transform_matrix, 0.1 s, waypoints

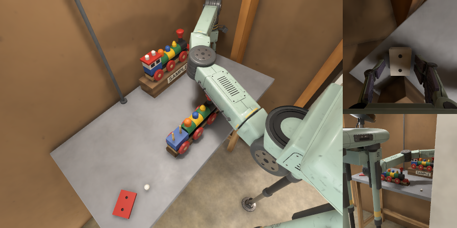R 748 -406 36, 0 0 -100, -77 63 0, 72. Base. Camera 262 329 667, 46 -38 -81, -72 -69 -9
matrix: -0.632 -0.775 -0.002 0.748 -0.775 0.632 0.001 -0.406 0.001 0.002 -1.000 0.036; gripper: 0.072
base: 0.000 0.000 0.000

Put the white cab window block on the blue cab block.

matrix: -0.632 -0.775 -0.002 0.748 -0.775 0.632 0.001 -0.406 0.000 0.002 -1.000 0.029
